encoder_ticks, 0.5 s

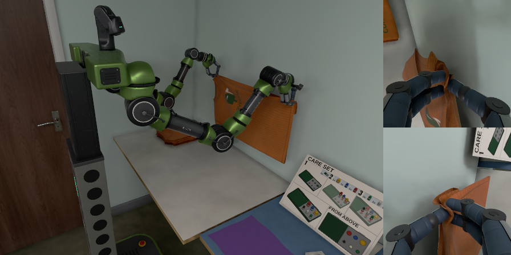R joints 13 56 91 19 -73 163, 811 -329 536, 58 0 -82, -80 -17 -57, 0, tips 0 -5 141, 12 7 144, -12 8 144. L joints 10 56 91 20 -74 160, 813 300 535, 58 0 -81, 79 -25 56, 1, tips 0 8 142, 12 -10 144, -12 -9 144. Torso joints 651. Base. Camera -210 -1059 919, 48 77 -42, 86 -52 3
2191,2685,3079,2267,1215,3904,0,0,-5,141,12,7,144,-12,8,144,2164,2683,3084,2277,1210,3872,1,0,8,142,12,-10,144,-12,-9,144,651,0,0,2048

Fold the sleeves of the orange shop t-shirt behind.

2185,2719,3004,2271,1282,3888,0,0,13,131,12,-8,137,-12,-8,136,2158,2715,3011,2274,1277,3858,0,0,-13,130,12,7,136,-12,7,137,651,0,0,2048
